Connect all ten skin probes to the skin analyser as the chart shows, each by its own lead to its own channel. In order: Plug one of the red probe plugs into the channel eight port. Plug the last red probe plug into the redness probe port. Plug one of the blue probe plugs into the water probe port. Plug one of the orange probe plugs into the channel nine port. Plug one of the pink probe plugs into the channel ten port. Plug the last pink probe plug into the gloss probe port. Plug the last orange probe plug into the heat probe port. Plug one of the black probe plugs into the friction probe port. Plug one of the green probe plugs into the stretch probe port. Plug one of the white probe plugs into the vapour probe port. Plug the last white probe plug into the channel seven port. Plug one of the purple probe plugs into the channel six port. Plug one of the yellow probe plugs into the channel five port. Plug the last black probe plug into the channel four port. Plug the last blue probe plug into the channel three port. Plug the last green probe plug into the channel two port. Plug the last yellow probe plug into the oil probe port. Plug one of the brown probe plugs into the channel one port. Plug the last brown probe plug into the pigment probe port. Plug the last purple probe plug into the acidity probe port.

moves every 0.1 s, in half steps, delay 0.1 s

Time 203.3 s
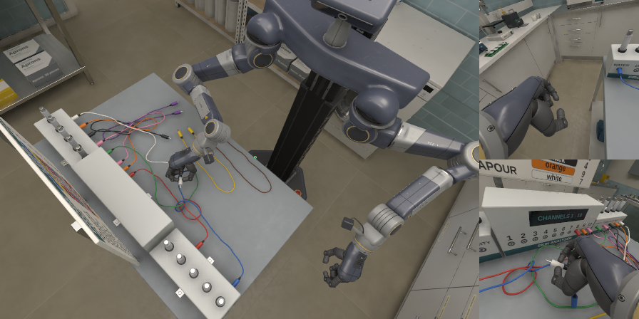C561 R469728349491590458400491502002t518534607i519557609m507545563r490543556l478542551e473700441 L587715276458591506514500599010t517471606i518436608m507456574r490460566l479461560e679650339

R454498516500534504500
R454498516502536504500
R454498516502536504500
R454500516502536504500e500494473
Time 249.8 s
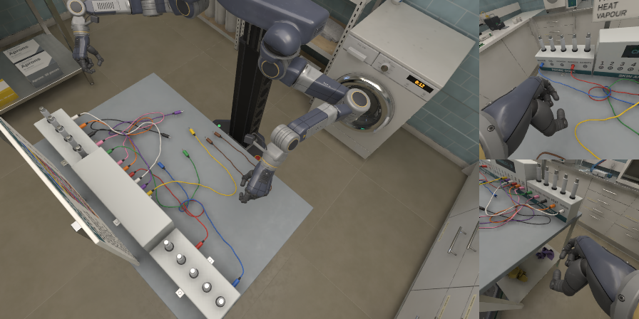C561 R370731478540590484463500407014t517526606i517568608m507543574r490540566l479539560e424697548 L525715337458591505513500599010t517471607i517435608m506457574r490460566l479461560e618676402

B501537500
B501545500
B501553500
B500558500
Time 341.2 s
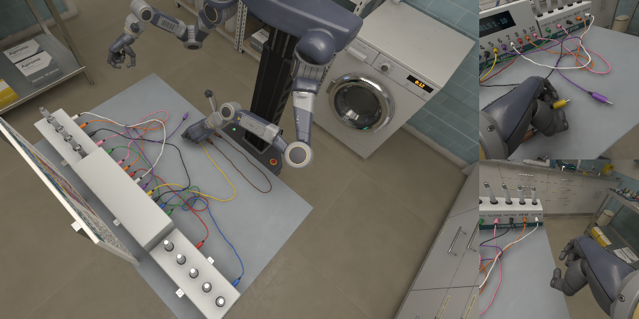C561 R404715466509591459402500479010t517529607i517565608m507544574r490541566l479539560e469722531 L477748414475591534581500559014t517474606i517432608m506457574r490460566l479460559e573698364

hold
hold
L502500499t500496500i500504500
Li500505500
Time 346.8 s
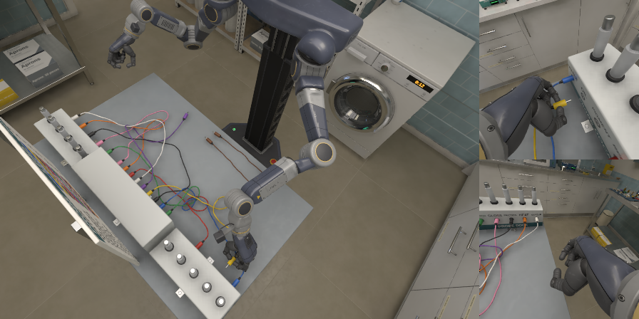C561 R405715466509591459402500479010t517529607i517565608m507544574r490541566l479539560e469722531 L519736283462590478428486567002t518466606i519442607m507455563r490457556l478458551e583684358

hold
hold
L490500494501500497500
L481500485503500496500
L480498483
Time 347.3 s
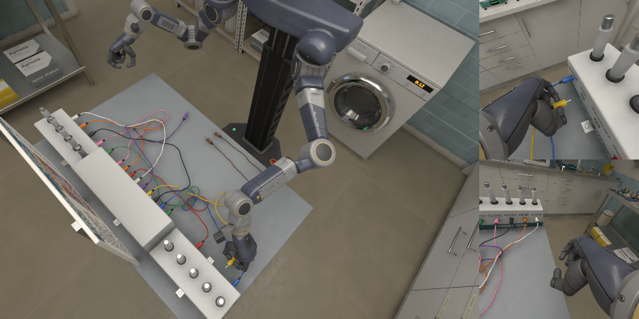C561 R405715466509591459402500479010t517529607i517565608m507544574r490541566l479539560e469722531 L518736282462590478427486567002t518466606i519442607m507455563r490457556l478458551e582684358

L486496485
L490496489
L494498492
L495498491500498500500
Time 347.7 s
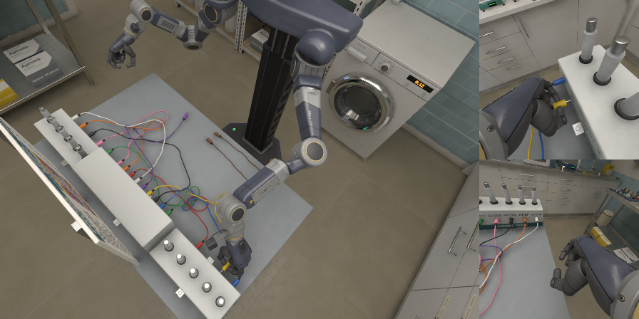C561 R404715466509591459402500479010t517529607i517565608m507544574r490541566l479539560e469722531 L514736279463591479427486567002t518466606i519442607m507455563r490457556l478458551e575683357

L495498494500496500500
L495498498
Lt500496498
Lt501495497i501507497
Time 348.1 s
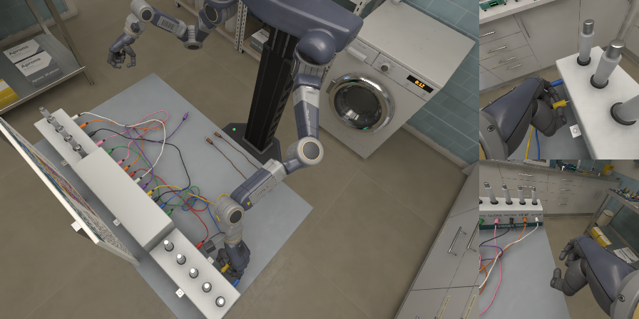C561 R405715466509591459402500479010t517529607i517565608m507544574r490541566l479539560e469722531 L513736277464591478426486566002t518466606i519442607m507455563r490457556l478458551e572682357

Lt501494496i501508496
L497498499t502491495i502511494
L496498497498494501500t502485491i503516490
L493498495498490501500t503483490i504517489
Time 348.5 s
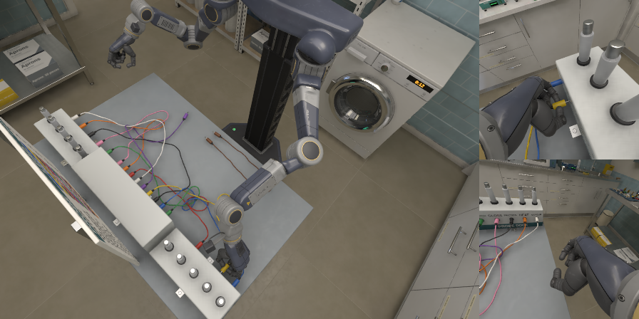C561 R405715466509591459402500479010t517529607i517565608m507544574r490541566l479539560e469722531 L513736277464591478426486565002t518465605i519443607m507455563r490457556l478458551e571682357

L490496494500488500500t503481489i504519488
L492496493500486500500
L494496492500488500500
L491496491500490500500t504481489i504519488
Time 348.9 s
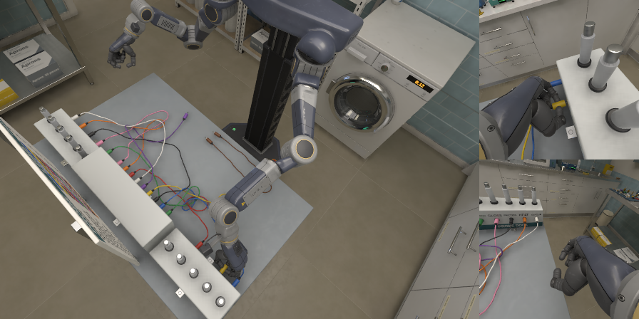C561 R405715467509591459402500479010t517529607i517565608m507544574r490541566l479539560e469722531 L512736276466591475420486558001t516465605i518443607m507455563r490457556l478458551e565681358

L490498489498492501500
L488498490498494501500
L488496490498496501500
L491496491
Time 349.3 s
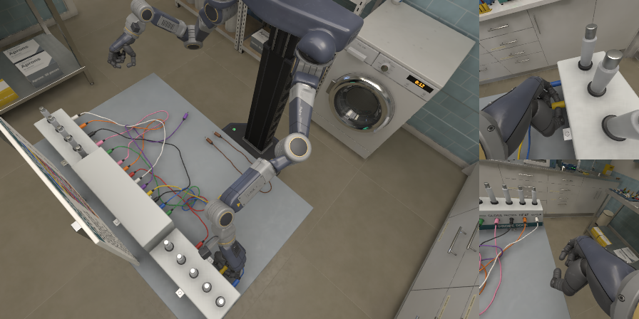C561 R405715467509591459402500479010t517529607i517565608m507544574r490541566l479539560e469721531 L511736275468591472416486553001t514465606i519443607m507455563r490457556l478458551e560680358

L492496493
Lt507481488
L496498496500504500500
L497498499500510500500
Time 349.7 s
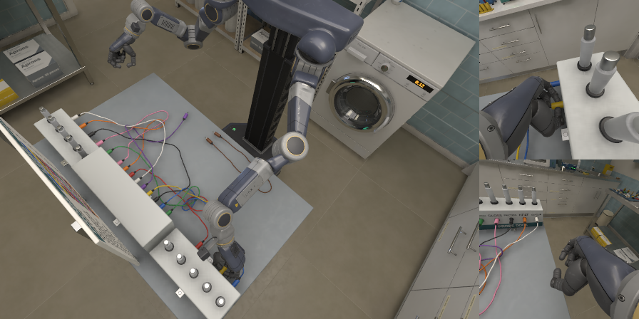C561 R405715467509591459402500479010t517529607i517565608m507544574r490541566l479539560e469721531 L511736275468591472416486552001t514465605i519443607m507455563r490457556l478458551e559680359

L502498504500518500500
L505498506500522500500e544504493
L504498507e528500497
Lt505482489i503517489e506496499
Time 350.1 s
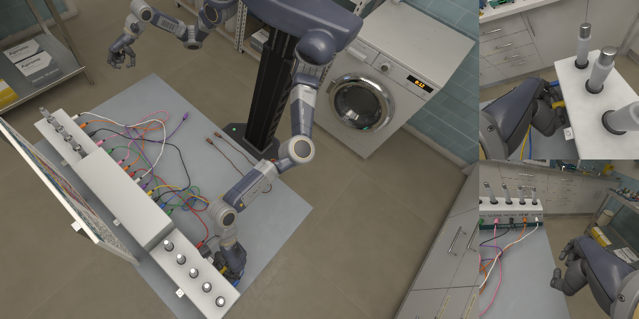C561 R404715466509591459402500479010t517529607i517565608m507544574r490541566l479539560e469721531 L511736275465591476422487561001t516465606i519443607m507455563r490457556l478458551e566681357

L500498504500502500500t504486492i502514492m500500499r500500499l500500499
Lt503490495i501510495
Lt503488494i501512493
Lt502490495i501511494
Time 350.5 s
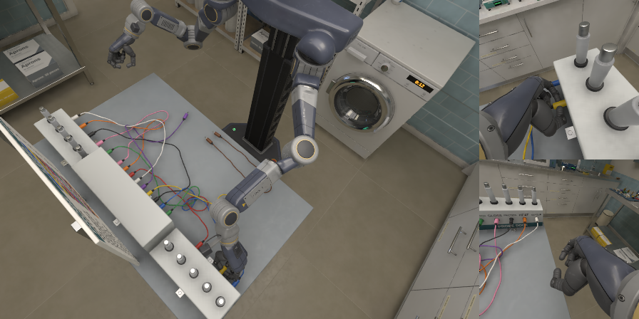C561 R405715466509591459402500479010t517529607i517565608m507544574r490541566l479539560e469722531 L511736276465591477424487563001t518465606i518443608m507455562r490457555l478458550e568680357

L502498504t501496498i501504498
Lt500501500i499500500
Lt500502500i501498500
Lt500504501i501497500
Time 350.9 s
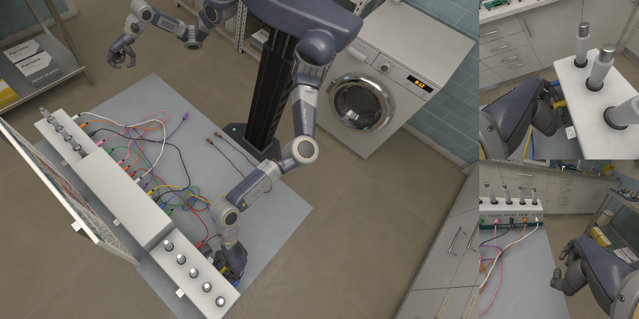C561 R405715466509591459402500479010t517529607i517565608m507544574r490541566l479539560e469722531 L511736276465591477424487563003t518466606i519441608m507455562r490457555l478458550e568680357

Lt500505501i501496499
Lt499504500i499494499m500501505r500501504l500501503
Lt499501500i498496500m500500507r500503505l501503504
Li498498500m500499507r500501505l500501505
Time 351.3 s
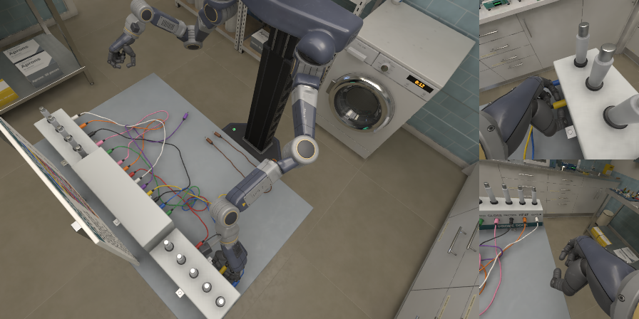C561 R405715466509591459402500479010t517529607i517565608m507544574r490541566l479539560e469722531 L511736276465591477424487563011t518471607i520436608m507456565r490458557l478459552e568680357

Lm500500506r500501503l501501503
Lm500501505
L503496501r500500502l500500502
L503492501i499500500m500501502r500500502l500500502
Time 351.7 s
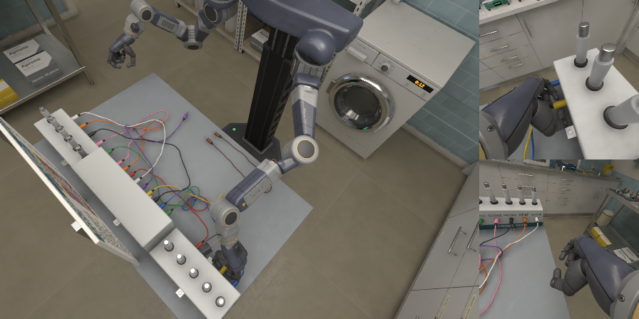C561 R405715466509591459402500479010t517529607i517565608m507544574r490541566l479539560e469722531 L511736276465591477424487563010t517471607i518435608m507456572r490459561l478460556e568680357

L504480504r500500502
L506470512500504500500r500500502l501500502
L505468531500512500500r500500502
L501472551498520501500r500500502
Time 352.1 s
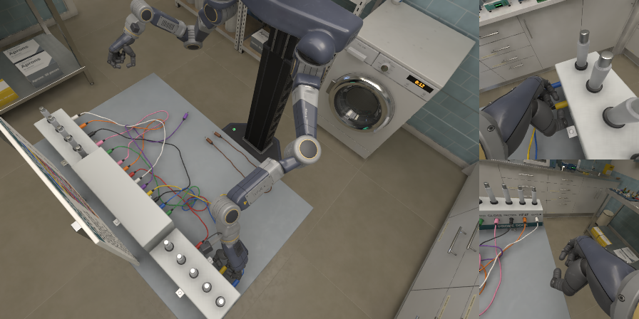C561 R404715466509591459402500479010t517529607i517565608m507544574r490541566l479539560e469722531 L512732278464591477425487565010t517471607i517435608m507457574r490459564l479460558e573679356

L499480572497528499500l500501501
L495488588499534498500r500501501
L492492594499538498500e561512509
L490496595497538499500r500500501e556512512
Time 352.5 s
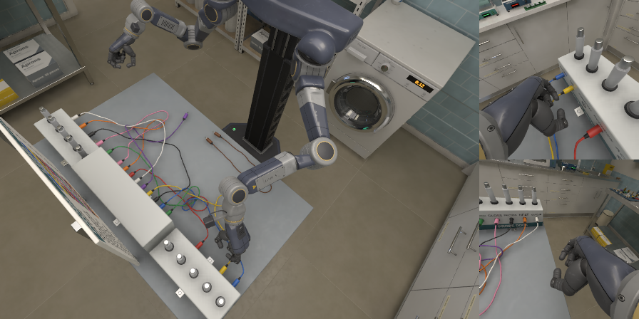C561 R405715466509591459402500479010t517529607i517565608m507544574r490541566l479539560e469722531 L511728294461591484441489580010t517471607i517435608m507457574r490460566l478461559e588682358

L491500592497538499500e549512513
L491500592499536498500e543512514
L491500592500536500500e539510514
L491500592498536501500e537508515
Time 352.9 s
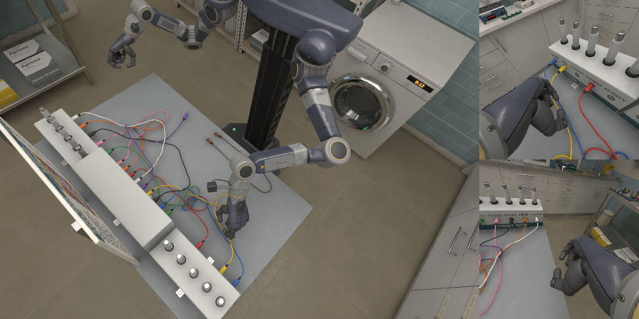C561 R405715466509591459402500479010t517529607i517565608m507544574r490541566l479539560e469722531 L509728312459591492462491592010t517471607i517435608m507457574r490460566l478461559e596684360

L492500591497538499500e534506514
L491498592497538499500e529506512
L491500592498536501500e526504511
L491500592498536501500e521502510
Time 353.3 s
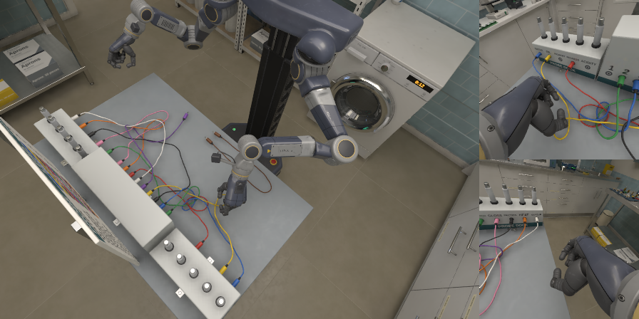C561 R405715466509591459402500479010t517529607i517565608m507544574r490541566l479539560e469722531 L507728333458591501489493599010t517471607i517435608m507457574r490460566l478461559e604686363

L492500591498536501500e518502509
L492498589498536501500e515502508
L491498588498536501500e510500506
L492498585498534501500e508500503
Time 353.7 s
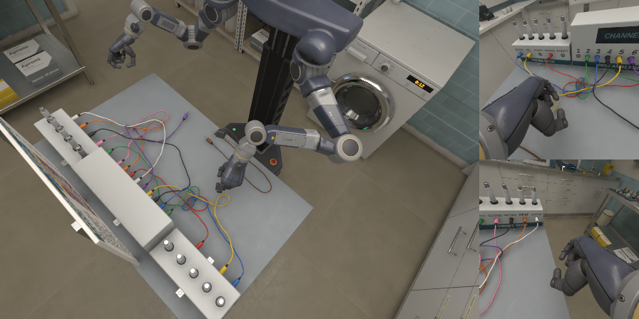C561 R405715466509591459402500479010t517529607i517565608m507544574r490541566l479539560e469722531 L505728353459591511516495599010t517471607i517435608m507457574r490460566l478461559e608687366

L492500587498534501500e503500501
L492500589498536501500e497500499
L489500593498538501500e496502496
L489504593499536503500e488502495
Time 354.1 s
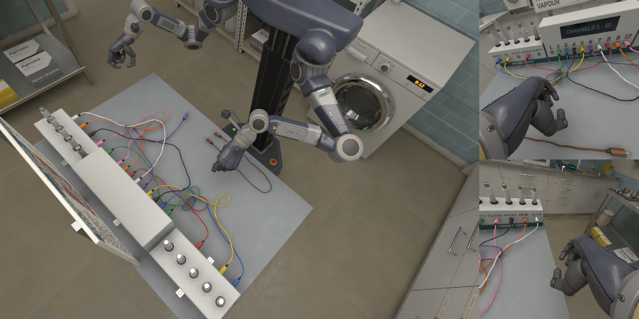C561 R405715466509591459402500479010t517529607i517565608m507544574r490541566l479539560e469722531 L502728375464591520545498589010t517471607i517435608m507457574r490460566l478461559e608687366

L490508590499536503500
L493510584499534503500
L494508564498526501500
L496506540500516500500
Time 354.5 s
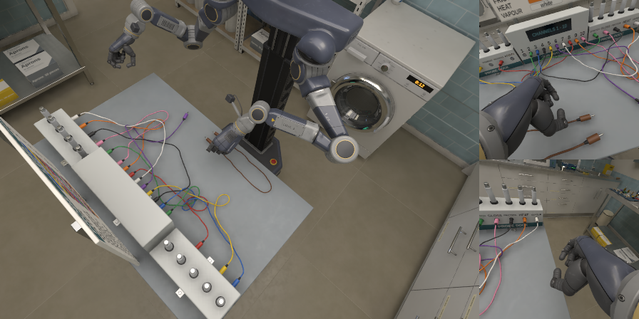C561 R404715466509591459402500479010t517529607i517565608m507544574r490541566l479539560e469721531 L500729394469591528566500575010t517471607i517435608m507457574r490460566l478461559e605689365

L499504521
hold
hold
hold
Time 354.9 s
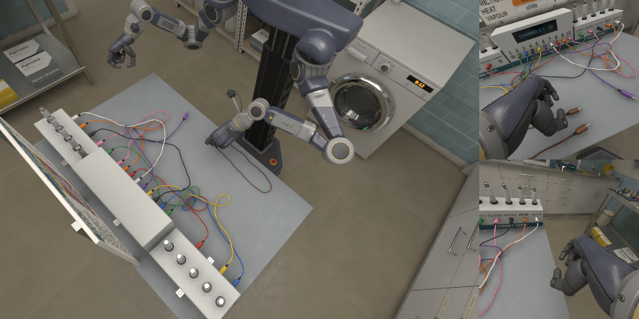C561 R404715466509591459402500479010t517529607i517565608m507544574r490541566l479539560e469721531 L500730398470591530570499572010t517471607i517435608m507457574r490460566l478461559e603689365

hold
hold
L502500499
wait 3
L499508503t500502500i500498500
L495518507502500499500
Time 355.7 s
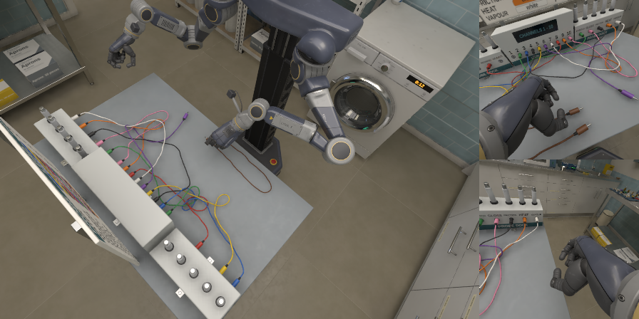C561 R404715466509591459402500479010t517529607i517565608m507544574r490541566l479539560e469721531 L500731398470591530570499572010t517471607i517435608m507457574r490460566l478461559e604689365

L488534515504500496500i500499500e473514496
L484546522508500494500
L483552520508500494500
L487550518506500495500
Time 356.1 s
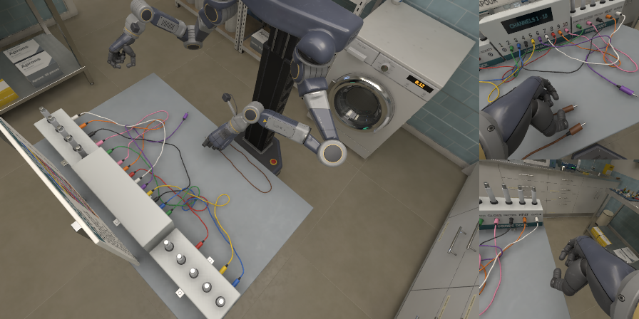C561 R404715466509591459402500479010t517529607i517565608m507544574r490541566l479539560e469722531 L496740401474590534569493572012t517473607i517433608m507457574r490460566l478461559e598695365

L492540511503500496500
L500530504
L503520501
L502510499
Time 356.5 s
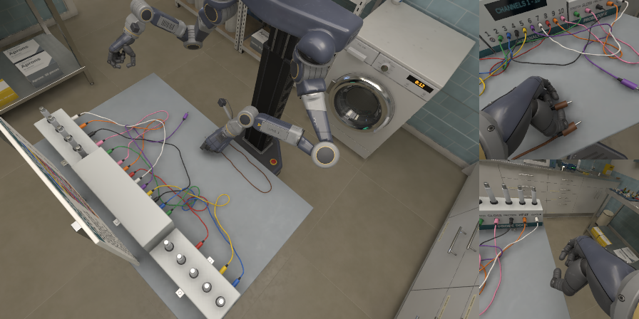C561 R404715466509591459402500479010t517529607i517565608m507544574r490541566l479539560e469722531 L495747403476590535569491571012t517473607i517434608m507457574r490460566l478461559e596698367

L501504502
hold
hold
hold
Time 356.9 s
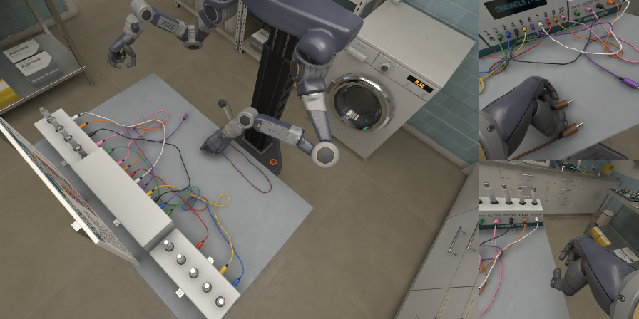C561 R405715466509591459402500479010t517529607i517565608m507544574r490541566l479539560e469722531 L495748403475590535569491572012t517473607i518434607m507457574r490460566l478461559e596699367

Lt500496500i500503501
Lt500495500i500504501
Li500504501
Lt500497500i500504501
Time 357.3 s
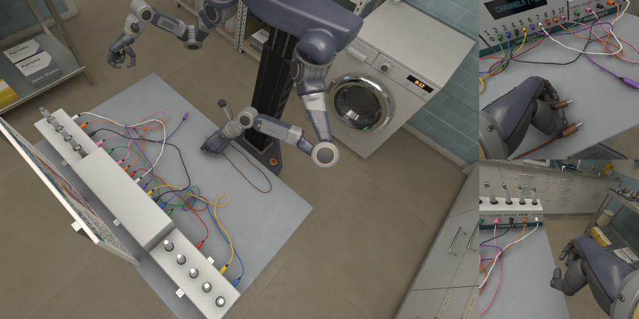C561 R404715466509591459402500479010t517529607i517565608m507544574r490541566l479539560e469722531 L495748403475590535569491572007t517469607i518437607m507457574r490460566l478461559e596699367

Li500504501
Li501505500
Lt500498499i501505500
Lt500499498i500502499r500500499
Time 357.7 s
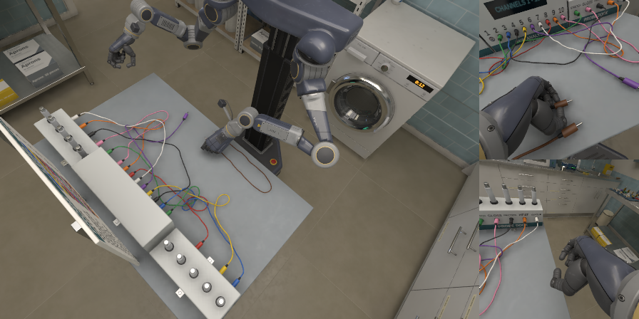C561 R404715466509591459402500479010t517529607i517565608m507544574r490541566l479539560e469722531 L495748403475590535569491572003t517467607i519442608m507457574r490460566l478461559e596699367

Lt501494496i501505497m500500498r500500497l501499498
Lt502489494i502509494m500500497
L503498501t501491496i501508496m500500497r500500497l501499497
L503492501t500494498i500506498m500500497r500500497
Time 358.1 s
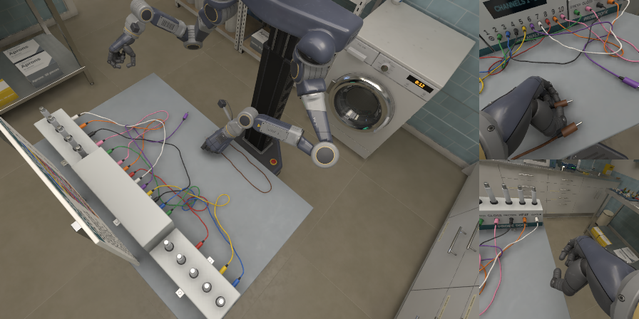C561 R404715466509591459402500479010t517529607i517565608m507544574r490541566l479539560e469722531 L495748403475590535569491572001t518466605i519442607m507457571r490460564l479460558e596699367

L502484499t500496499i500504499m500500497r500500497l500500498
L500472491500494500500m500500497r500500497l500500498e493486490
L496462479502488499500t501495498i501505498m500500497r500500497l500500498
L494454461502478499500m500500497l500499498
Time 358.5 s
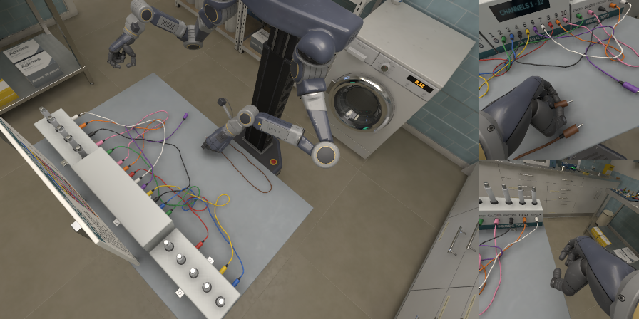C561 R404715466509591459402500479010t517529607i517565608m507544574r490541566l479539560e469721531 L495743400474590535566490575001t517466606i518442608m507457567r490460560l479460554e596696365

L492452448504470498500m500500497r500499497l500499498
L492452444504466498500
L491454442502466499500m500499498l500499498e477488489
L490460440502464499500i501506497r499499499e473486487
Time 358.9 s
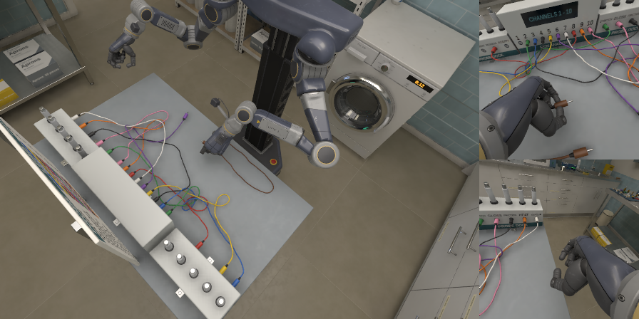C561 R404715466509591459402500479010t517529607i517565608m507544574r490541566l479539560e469721531 L492732388467590530546488588002t518466606i519442608m507456564r490459557l478459552e592695364

L489468438504464498500i501505497m500499498
L489480438504464498500r499499499
L489490438504462498500r500499499
L490498440504464498500
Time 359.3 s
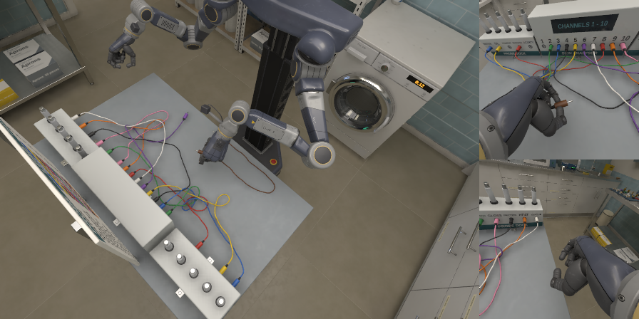C561 R404715466509591459402500479010t517529607i517565608m507544574r490541566l479539560e469722531 L489728374461589522519484597002t518466606i519443607m507455562r490458556l478458551e587694362

L491500442502466499500e476496497
L491500442503464501500e475494495
L490498440503462501500
L490498440503464501500
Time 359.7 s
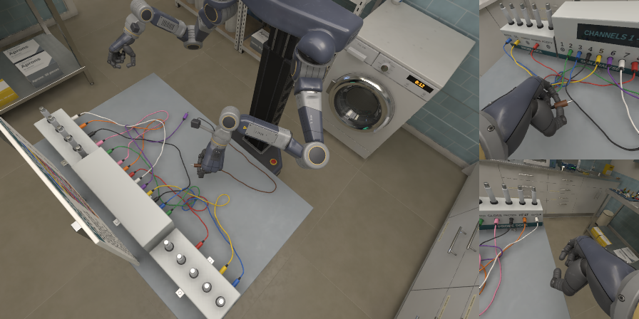C561 R404715466509591459402500479010t517529607i517565608m507544574r490541566l479539560e469722531 L486728361457589514493481598002t518466606i519443607m507455562r490457556l478458551e581694362

L491498442503466501500
L491500442503466501500
L488498441503464501500e464488496
L489498438503462501500e462484495
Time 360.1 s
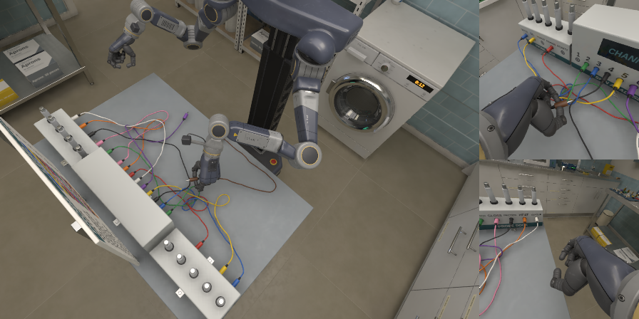C561 R404715466509591459402500479010t517529607i517565608m507544574r490541566l479539560e469722531 L483728347454589504467479592002t518466606i519443607m507455562r490457556l478458551e574693361

L489498438503462501500e461488498
L488502441503464501500e460492500
L489504443502466504500e461490502
L490512445502466504500
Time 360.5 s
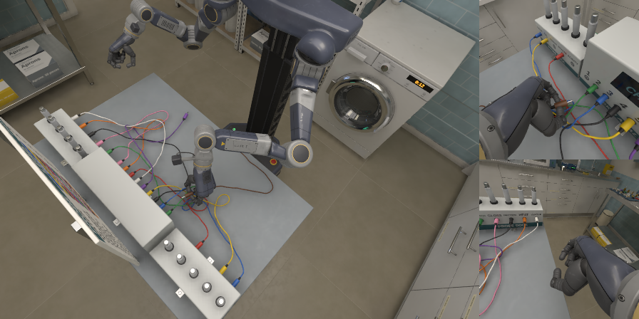C561 R404715466509591459402500479010t517529607i517565608m507544574r490541566l479539560e469722531 L480728333453588493444476579002t518466606i519443607m507455562r490457556l478458551e566691361

L488518446501468502500r500499500
L487524457501474502500t501494498i501506497
L487526471501484502500t501493497i501507496
L490524485498492501500t501491496i501508495
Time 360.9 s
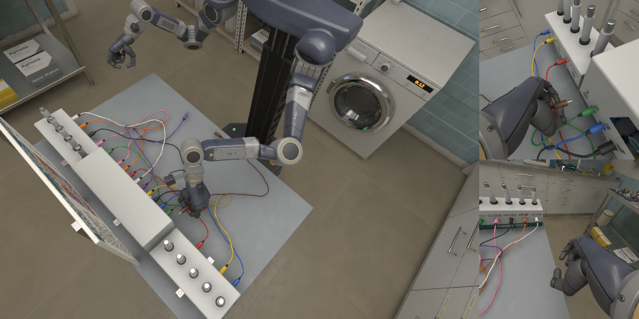C561 R404715466509591459402500479010t517529607i517565608m507544574r490541566l479539560e469722531 L477734323454588486430474567002t518466606i518443607m507455562r490457556l478458551e558690363

L493518495t501493496i501507496
L498510501t501494497i501506497
Lt501496498i501505498
L503498501
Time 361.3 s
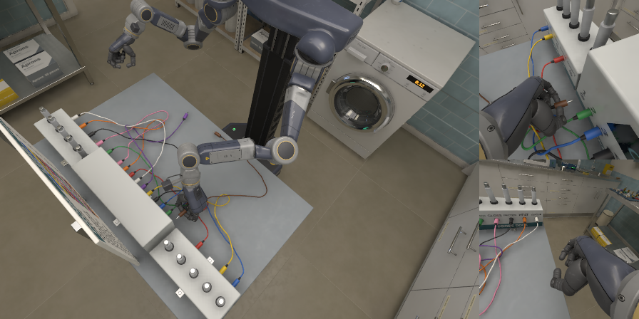C561 R404715467509591459402500479010t517529607i517565608m507544574r490541566l479539560e469722531 L476736322454588484429475566002t518466606i518443607m507455562r490457556l478458551e556691364

hold
L500498500i501505497
L495498494504496498500
L489498488505492497500
